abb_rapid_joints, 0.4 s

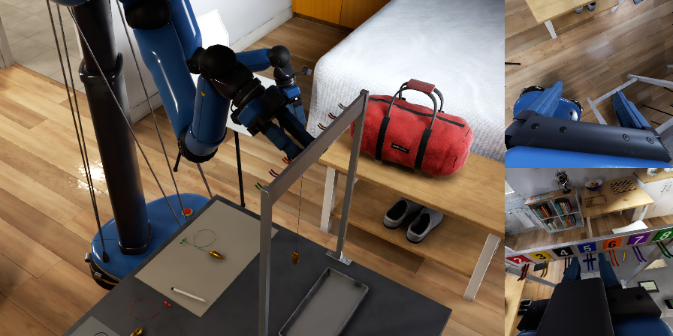R joints 65 46 115 24 -104 -9, 415 -716 509, 68 -51 -52, -60 -80 0, 36. L joints -26 10 101 0 -94 -136, 507 3 79, 27 -14 -95, 28 -94 21, 94. Torso joints 677. Base. Camera 286 -1546 1153, 4 76 -64, 100 -5 0
T_ROB_R: MoveAbsJ [64.6,46.2,114.7,24.1,-104.0,-8.9], vmax, fine, tool0;
T_ROB_R: g_MoveTo 35.8;
T_ROB_L: MoveAbsJ [-26.5,10.0,101.5,0.0,-93.6,-135.5], vmax, fine, tool0;
T_ROB_L: g_MoveTo 94.0;
Set_torso [677.3];
Set_base [0.0,0.0,0.0];

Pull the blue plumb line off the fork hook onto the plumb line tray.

T_ROB_R: MoveAbsJ [64.1,46.6,112.8,23.5,-102.5,-9.4], vmax, fine, tool0;
T_ROB_L: MoveAbsJ [-26.5,10.0,101.4,0.0,-93.6,-135.5], vmax, fine, tool0;
Set_base [-0.2,0.0,0.0];
